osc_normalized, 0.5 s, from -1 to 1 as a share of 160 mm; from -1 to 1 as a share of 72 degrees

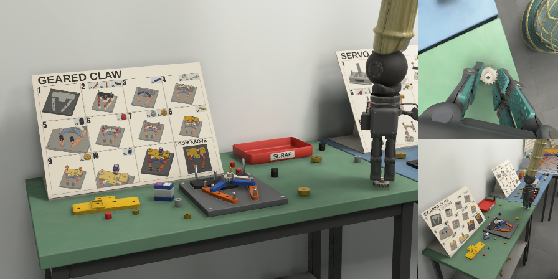R 550 -326 796, 0 -1 -100, -35 94 -1, 28. Base. Camera 55 869 1188, 62 -74 -24, -77 -63 -4

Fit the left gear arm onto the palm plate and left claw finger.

[0.002, -0.003, -0.048, 0.000, 0.000, 0.000, 0.50, 0.000, 0.000, 0.000]
